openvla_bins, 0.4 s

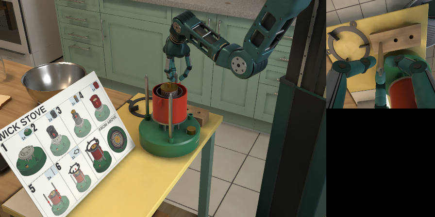R 49 -122 1405, 0 85 53, 33 50 -80, 20, tips 0 -18 152, 16 9 153, -16 9 153. Base. Camera 817, -1 -85 -53

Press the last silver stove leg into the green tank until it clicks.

128 128 128 128 128 128 0 128 133 128 124 126 128 133 126 128 128 128 128
